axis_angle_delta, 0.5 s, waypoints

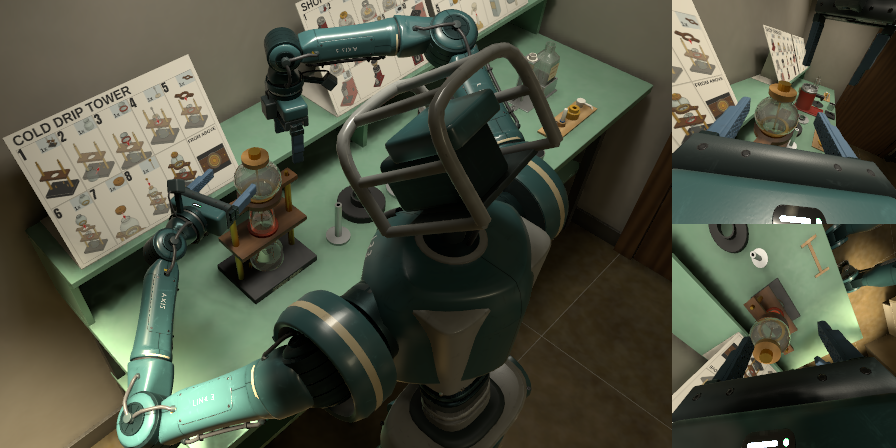R 488 -95 420, 1 0 -100, -93 36 0, 90. L 522 36 368, 33 -94 -9, -94 -33 0, 90. Base. Camera -278 529 1244, 48 -48 -74, -70 -71 0

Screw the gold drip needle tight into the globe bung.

right position: -4.9 -2.5 0.5; rotation: -0.11 0.99 0.04 0.3
left position: -1.2 3.4 0.7; rotation: -0.37 -0.04 -0.93 0.3
base: 0.0 0.0 0.0
